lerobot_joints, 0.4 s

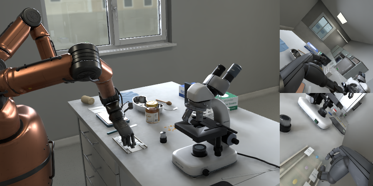R joints 28 61 34 108 -100 79 162, 472 -237 25, 10 5 -99, 2 -100 -5, 12, tips 14 21 91, 15 55 91, 5 37 56, -8 35 50. L joints 23 37 5 136 -53 -75 85, 468 101 262, 33 -94 11, -94 -32 9, 81, tips 13 10 103, 18 -89 104, 3 -89 105, -11 -90 102. Torso joints 233. Camera 61 -1190 573, 42 86 -30, 89 -46 -5
{"right_j1.pos": 27.6, "right_j2.pos": 60.9, "right_j3.pos": 33.9, "right_j4.pos": 107.8, "right_j5.pos": -100.4, "right_j6.pos": 79.4, "right_j7.pos": 162.5, "right_grip.pos": 14, "right_thumb_x.pos": 14.2, "right_thumb_y.pos": 21.5, "right_thumb_z.pos": 91.0, "right_index_x.pos": 15.0, "right_index_y.pos": 54.6, "right_index_z.pos": 91.4, "right_middle_x.pos": 5.0, "right_middle_y.pos": 36.6, "right_middle_z.pos": 56.0, "right_ring_x.pos": -8.3, "right_ring_y.pos": 34.9, "right_ring_z.pos": 49.7, "left_j1.pos": 22.9, "left_j2.pos": 37.0, "left_j3.pos": 4.8, "left_j4.pos": 136.5, "left_j5.pos": -53.0, "left_j6.pos": -74.5, "left_j7.pos": 85.0, "left_grip.pos": 100, "left_thumb_x.pos": 12.6, "left_thumb_y.pos": 10.3, "left_thumb_z.pos": 103.3, "left_index_x.pos": 17.8, "left_index_y.pos": -89.0, "left_index_z.pos": 104.3, "left_middle_x.pos": 3.3, "left_middle_y.pos": -89.5, "left_middle_z.pos": 105.3, "left_ring_x.pos": -10.6, "left_ring_y.pos": -90.1, "left_ring_z.pos": 102.1, "t1.pos": 233.3}

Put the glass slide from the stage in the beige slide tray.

{"right_j1.pos": 28.1, "right_j2.pos": 61.3, "right_j3.pos": 33.8, "right_j4.pos": 108.1, "right_j5.pos": -101.2, "right_j6.pos": 78.1, "right_j7.pos": 162.7, "right_grip.pos": 9, "right_thumb_x.pos": 14.1, "right_thumb_y.pos": 23.1, "right_thumb_z.pos": 89.3, "right_index_x.pos": 15.1, "right_index_y.pos": 51.2, "right_index_z.pos": 90.3, "right_middle_x.pos": 5.0, "right_middle_y.pos": 36.6, "right_middle_z.pos": 56.7, "right_ring_x.pos": -8.3, "right_ring_y.pos": 34.4, "right_ring_z.pos": 50.0, "left_j1.pos": 22.9, "left_j2.pos": 37.0, "left_j3.pos": 4.8, "left_j4.pos": 136.5, "left_j5.pos": -52.9, "left_j6.pos": -74.5, "left_j7.pos": 85.0, "left_grip.pos": 100, "left_thumb_x.pos": 12.6, "left_thumb_y.pos": 10.3, "left_thumb_z.pos": 103.3, "left_index_x.pos": 17.8, "left_index_y.pos": -89.0, "left_index_z.pos": 104.3, "left_middle_x.pos": 3.3, "left_middle_y.pos": -89.5, "left_middle_z.pos": 105.3, "left_ring_x.pos": -10.6, "left_ring_y.pos": -90.1, "left_ring_z.pos": 102.1, "t1.pos": 233.3}
